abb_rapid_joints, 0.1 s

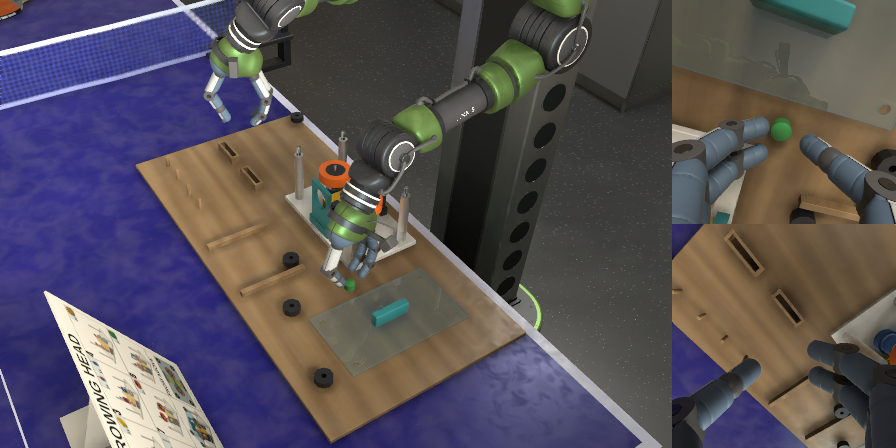R joints -27 0 102 -34 -81 -121, 482 -89 179, 0 0 -100, -83 56 0, 37, tips 0 -27 145, 12 27 146, -12 27 146. L joints 2 -9 89 -9 -41 -165, 459 248 45, 0 0 -100, 98 21 0, 24, tips 0 21 145, 12 -20 146, -12 -20 146. Torso joints 759. Base. Camera 948 938 901, -42 -62 -66, -84 54 2
T_ROB_R: MoveAbsJ [-26.6,0.1,102.3,-34.4,-81.3,-120.7], vmax, fine, tool0;
T_ROB_R: g_MoveTo 36.7;
T_ROB_R: Set_thumb [0.0,-27.2,145.3];
T_ROB_R: Set_index [11.5,26.6,146.3];
T_ROB_R: Set_middle [-11.5,26.6,146.3];
T_ROB_L: MoveAbsJ [2.3,-9.1,89.1,-9.3,-40.6,-165.4], vmax, fine, tool0;
T_ROB_L: g_MoveTo 23.9;
T_ROB_L: Set_thumb [0.0,21.2,145.2];
T_ROB_L: Set_index [11.5,-19.8,146.3];
T_ROB_L: Set_middle [-11.5,-19.7,146.3];
Set_torso [759.4];
Set_base [0.0,0.0,0.0];

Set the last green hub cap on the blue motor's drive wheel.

T_ROB_R: g_MoveTo 37.3;
T_ROB_R: Set_thumb [0.0,-27.5,145.4];
T_ROB_R: Set_index [11.5,27.4,146.2];
T_ROB_R: Set_middle [-11.5,27.3,146.3];
T_ROB_L: MoveAbsJ [2.4,-8.4,85.6,-9.8,-37.9,-164.8], vmax, fine, tool0;
T_ROB_L: g_MoveTo 17.1;
T_ROB_L: Set_thumb [0.0,17.2,145.2];
T_ROB_L: Set_index [11.5,-16.3,146.2];
T_ROB_L: Set_middle [-11.5,-16.2,146.3];
